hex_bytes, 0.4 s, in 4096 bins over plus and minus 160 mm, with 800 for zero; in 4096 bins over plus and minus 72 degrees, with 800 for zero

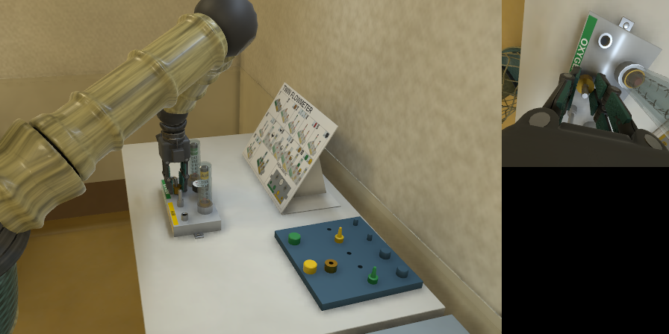R -201 676 1214, 0 100 0, 92 0 38, 27. Base. Camera 743, 1 45 89, 100 -3 0

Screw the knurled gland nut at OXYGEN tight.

7F67FE80E802802CCECF8800800800
